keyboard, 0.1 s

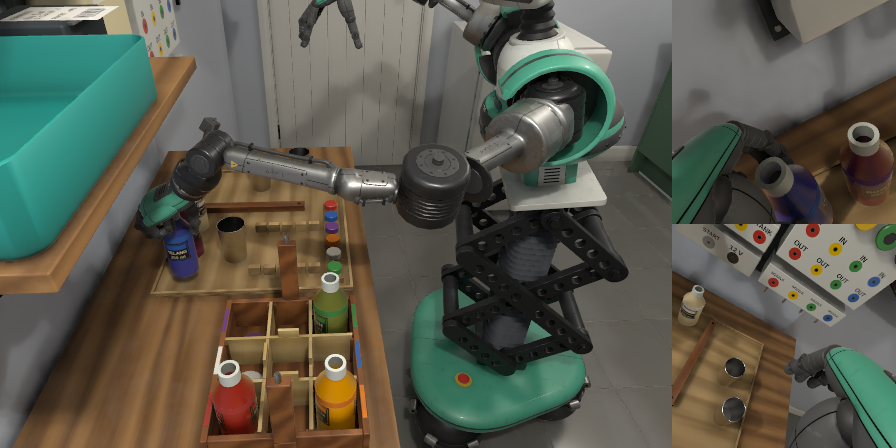R -11 271 1046, 0 100 0, -99 0 17, 96, tips 15 -12 123, 21 106 124, 4 106 125, -13 107 122, -28 104 102. L -295 509 689, -1 97 25, 100 0 5, 46, tips 15 -17 124, 24 -77 125, 6 -77 125, -9 -40 59, -21 -40 53. Base. Camera 641, 0 58 81, 100 0 0

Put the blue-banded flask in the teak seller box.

L> d13 r10 s13 q1 x15
